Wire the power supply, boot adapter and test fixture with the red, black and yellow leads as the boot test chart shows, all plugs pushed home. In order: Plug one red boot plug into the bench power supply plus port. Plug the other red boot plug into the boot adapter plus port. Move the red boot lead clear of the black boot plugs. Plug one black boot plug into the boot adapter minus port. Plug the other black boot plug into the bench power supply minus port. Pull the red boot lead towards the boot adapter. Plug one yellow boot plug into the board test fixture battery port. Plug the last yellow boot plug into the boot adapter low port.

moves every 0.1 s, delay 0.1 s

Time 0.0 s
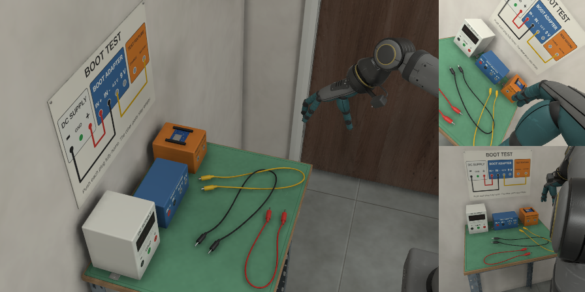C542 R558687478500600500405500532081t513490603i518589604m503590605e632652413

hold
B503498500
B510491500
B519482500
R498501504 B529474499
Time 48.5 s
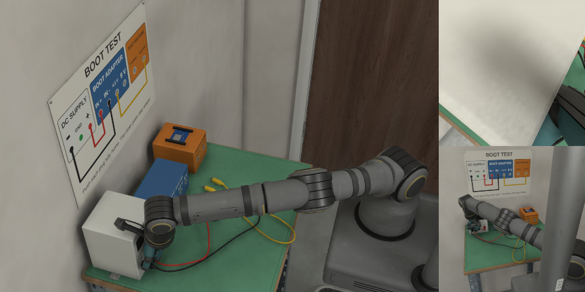C542 R456755429465585460526550583000t514531590i515549592m505538552e544701439

hold
R500500502
Rt502517490i504483488m500500502
Rt501504498i501496496m500500505
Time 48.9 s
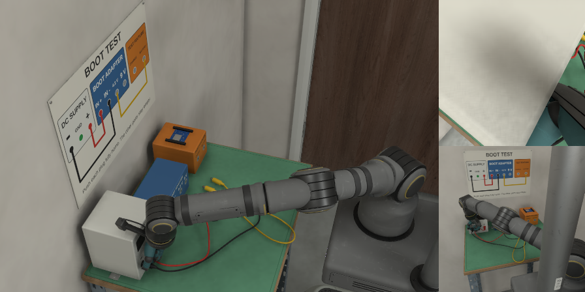C542 R456755429465585460525550583000t515530590i515549592m505538553e546699437

Rt500495500i500505499m500499508
Rt500493500i499507499m500499507
Rt500493501i499507500m500500505
Rt500496500m500500503
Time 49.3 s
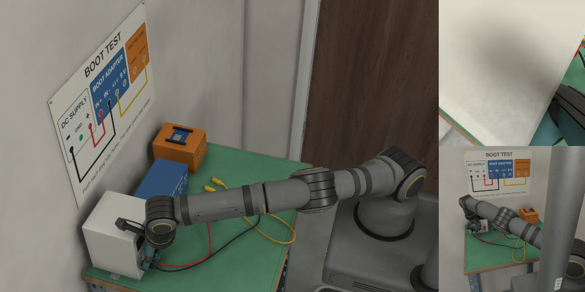C542 R456755429465585460525550583008t514525590i515554591m505536561e545699437

Rt500499500i500503500m500500503
R502498501t500499500i500503500
R507493502
R514487505
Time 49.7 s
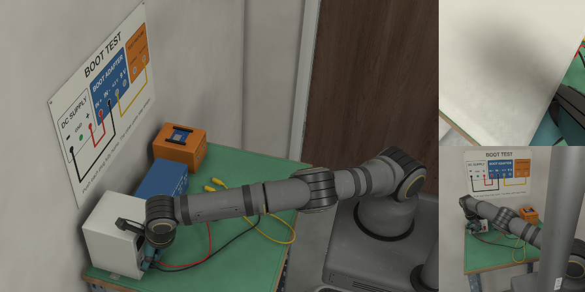C542 R456754429465585460525550583013t514523591i514559592m505537564e546698437

R519482514502498500500
R523481524504497499500i499500500m499500499
R523482538507494499500e522472493
R521484548509492498500i500499500m500500499
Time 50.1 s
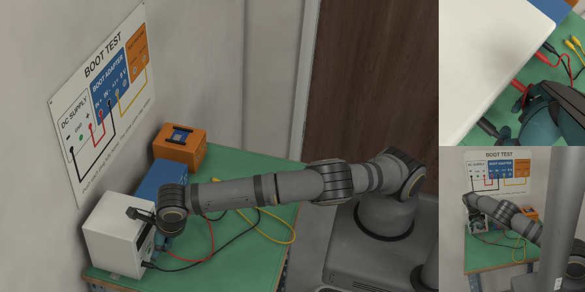C542 R463749435466586461523548585013t514522591i514558592m505537564e552689434

R520485556510491498500
R520486560511490498500
R520492558511490498500
R520496558511491498500i500499500
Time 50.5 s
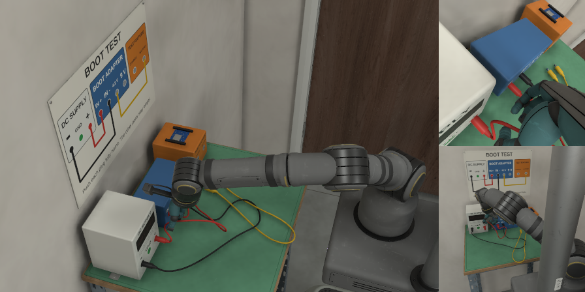C542 R470744454472591468513537592013t514522591i514557592m505537563e559680434

R520501559510491499500
R521504559510491500500
R521508559511490500500t500502499
R520511557512489501500
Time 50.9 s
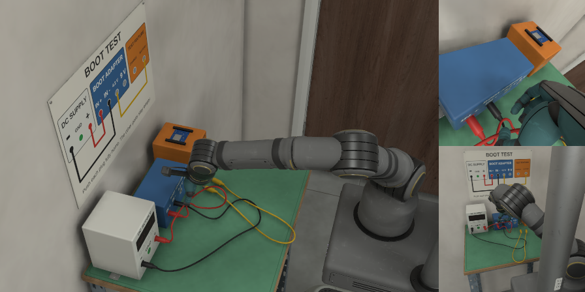C542 R478745475476594477502525597013t514521591i514557592m505537563e563674437

R520514557513489501500
R520516555512489501500
R519517552511490501500
R517517548510491501500
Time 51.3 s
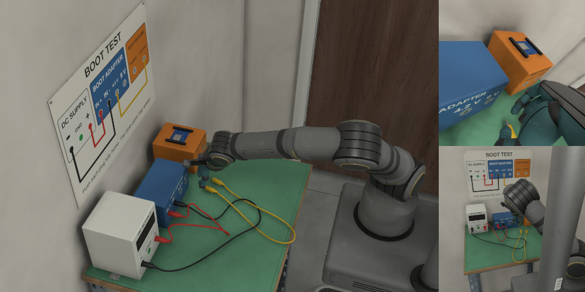C542 R486751498478597489487509599012t514522591i514557592m505537563e564670442

R513514538508493501500
R510510528506495501500
R506506516
hold
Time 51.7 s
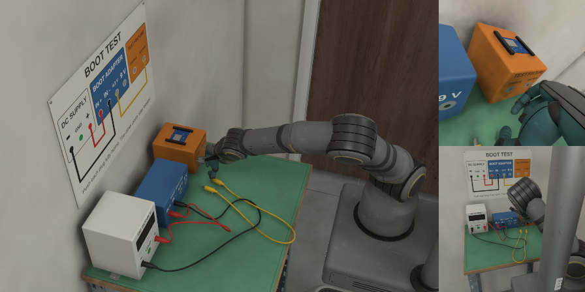C542 R491755509478597495480500598012t514522590i514557592m505537563e562670445

hold
R500500501
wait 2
R500499498500504500500
R501499494500510500500
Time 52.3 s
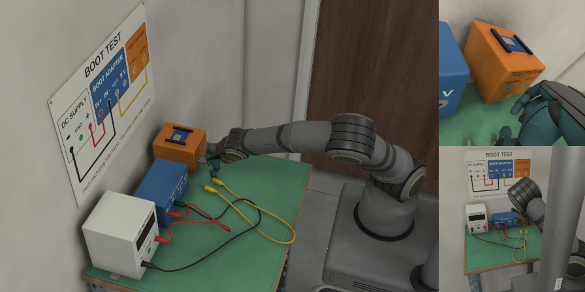C542 R491756509478597496481500598012t514522590i514557592m505537563e562671444

R502499489500517500500
R504499485500523500500
R505500481500528500500
R505500479500531500500
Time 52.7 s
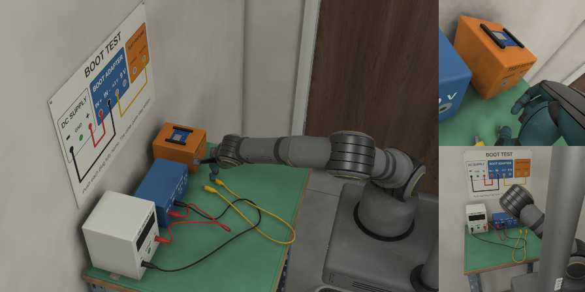C542 R492755504477597501506500600012t514522590i514557592m505537563e561677435

R504500479500531500500
R504500481500528500500
R504501485500523499500
R503501489500517499500e493515494
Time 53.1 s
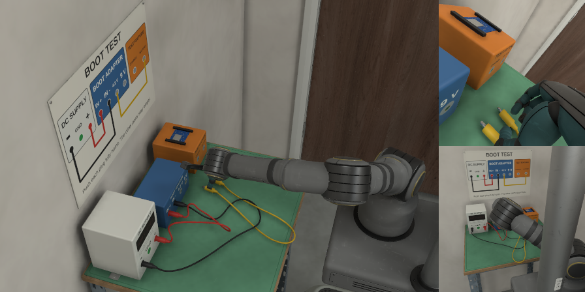C542 R493755497479597509541500591012t514522590i514557592m505537563e559686429

R501500495500510499500e495510497
hold
hold
hold
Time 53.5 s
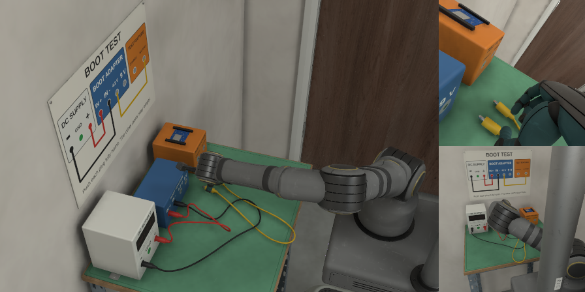C542 R494755496480597511549500587012t514522590i514557592m505537563e557688428

R497506502499500500500
R494512503499500499500
R493516504
R494516504499500499500t500502500i500498500
R497514503499500499500t500502499i500497499m500500499
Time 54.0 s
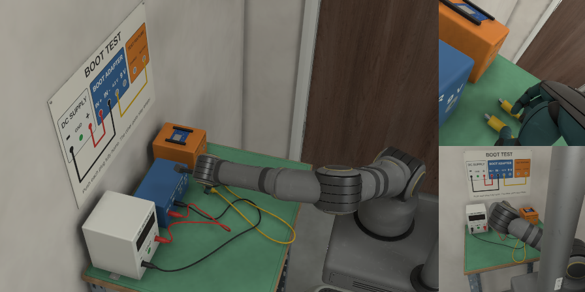C542 R492760497481598511549500587012t514522590i514557592m505537563e554691430

R498511502t500501500i500499500
R499507501t500502499i500497499
Rt501506498i501494498m500500498
Rt501512495i502490495m500500497
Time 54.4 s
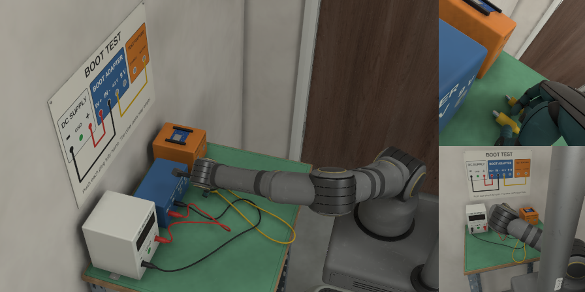C542 R491762497482598510549500587007t514525590i515552590m505536562e553693430

Rt502519491i503485492
R501500501t503520489i504483490m500500497
Rt503520488
Rt503521486i504482488m500500497
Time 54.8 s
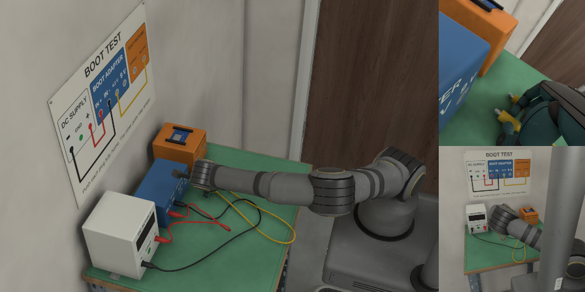C542 R491763497482598510549500587002t515528590i516549589m505537559e553693430

Rt503522485
Ri504481488m500500497
hold
hold
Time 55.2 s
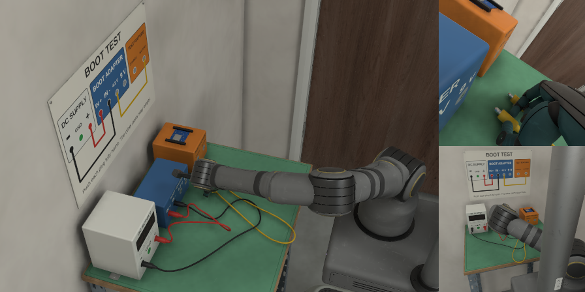C542 R491763497482598510549500587001t515529591i516549590m505537555e553692430

Ri504481486m500501498
R500497501
R500490501
R501483505499500501500
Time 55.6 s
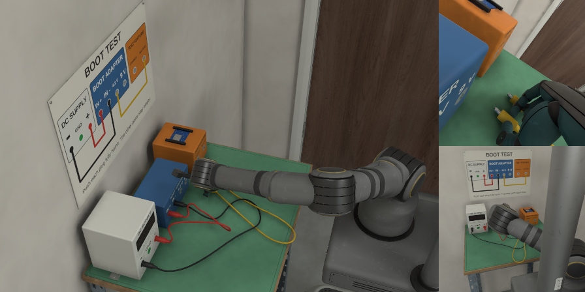C542 R491762497482598510549500587002t515529591i516549591m505538553e553692430

R504479510497499502500
R508478520494497504500
R513476531491496505500
R518480541487494507500
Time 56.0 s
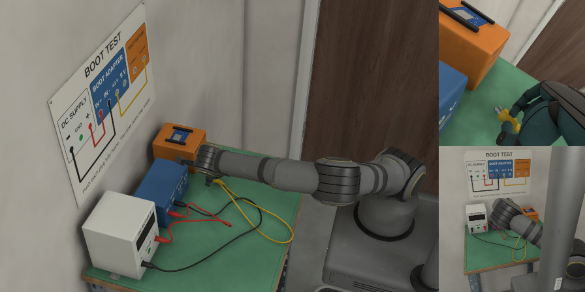C542 R493755501479598505547506588002t515529591i516549591m505538553e555687432

R521487549485493508500
R521497550484493509500
R518505546486494508500
R510509536489496506500
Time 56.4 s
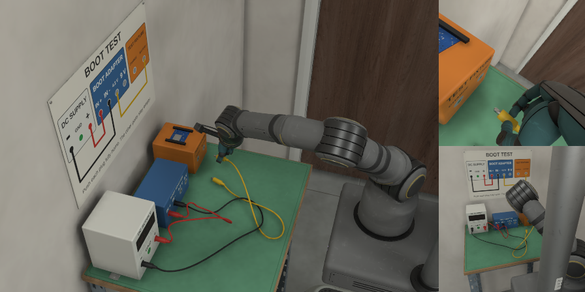C542 R501752519469594483537528588002t516529591i516549591m505538553e558671450

R500510524
R494508514497499502500
R494504506
hold
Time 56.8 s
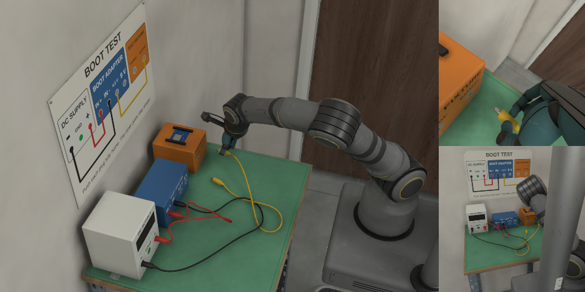C542 R500755525466591477534534587002t516529591i516549591m505538553e556671457

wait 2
R500500501
R500500501499499500500
R496500502496496502500
R492500504492493504500
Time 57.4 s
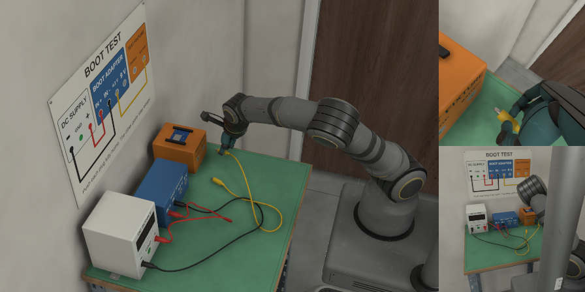C542 R499755525466591475533536587002t516529591i516549591m505538553e556671459

R490500505489491505500
R489499506488491505500
R489499505492494504500
R489499505
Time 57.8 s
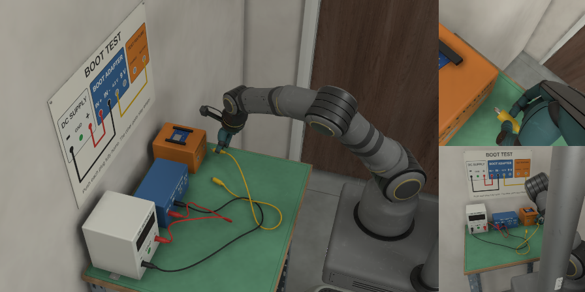C542 R496755526464585461521549585002t516529591i516549591m505538553e556670467

R490499503499499501500
R492500502
R493500503
R494500503
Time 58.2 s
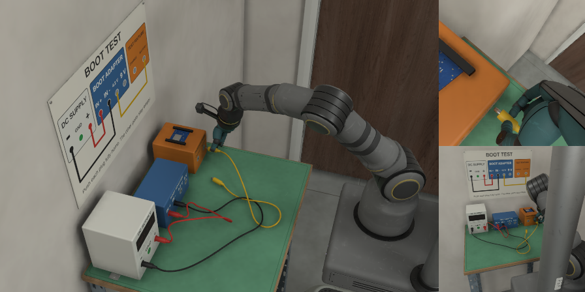C542 R492755527464584459520549585002t516529591i516549591m505538553e554672469

R493499502
R492499501
R490499501
R489499501
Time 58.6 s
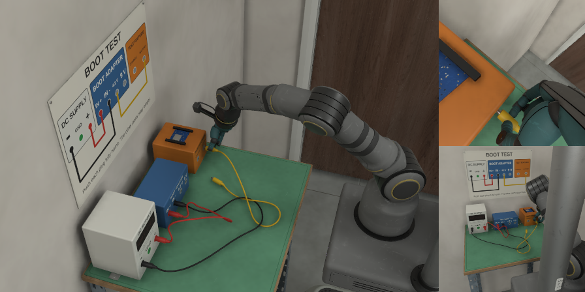C542 R491755528464584460520549585002t516529591i515549591m505538553e553673469

R489499501
R490499500
hold
hold
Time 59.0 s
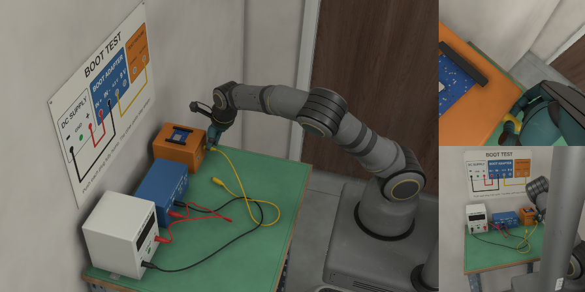C542 R489755528464584460521549584001t514530590i515550591m505538553e552674470

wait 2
R499499500
R502500501t504519486i505480485
R501500502
Rt502516490i503484489
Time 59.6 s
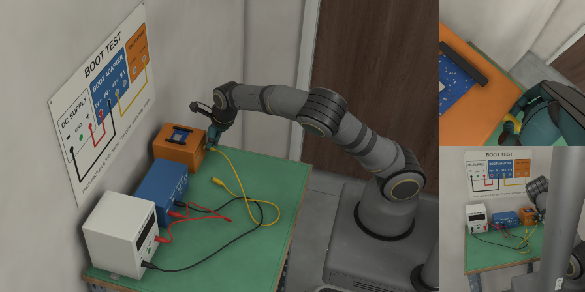C542 R489755528464584460521549584001t514530590i515550591m505538553e552674470

Rt500506497i501494497
Rt500499500i500501500
hold
Rt500498500i500502500
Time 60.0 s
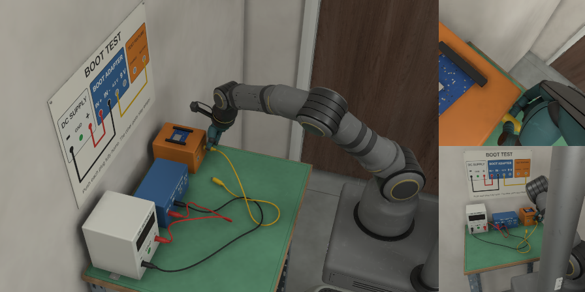C542 R489755528464584460520549585003t514529590i515550591m505538553e552674470

Rt500498500i499503500
Rt500495500i499505500m500500501
Rt501494500m500499505
Rt501497500i500502500m500500505
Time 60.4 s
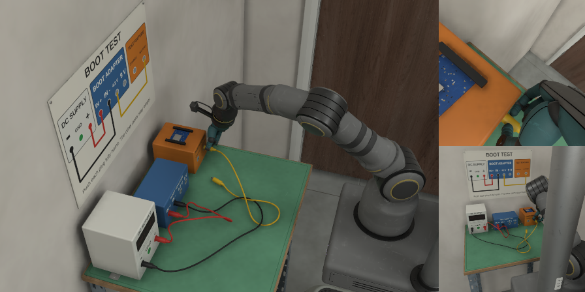C542 R489755528464584460520549585009t514524590i515555591m505537554e552674470

Rm500500505
R501499501t500499500i500501500m500500505
R508493502
R515487502501501500500m500500503
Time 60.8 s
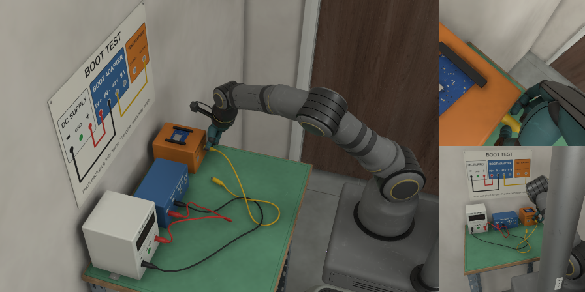C542 R489755529464584460520549585011t514523590i515556591m505537560e552674470

R518483493505505498500
R517484481510510495500m500500501e512491463
R513492463517517491500
R510499450522522489500
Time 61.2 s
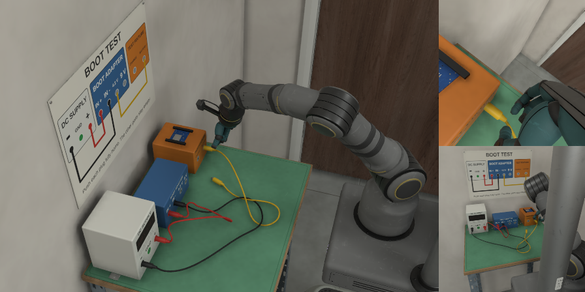C542 R495750525464588469528542586012t514522590i514556591m505537562e556670464

R506507447524524487500
R504511452523523487500
R503514462519519488500
R502514472514515490500
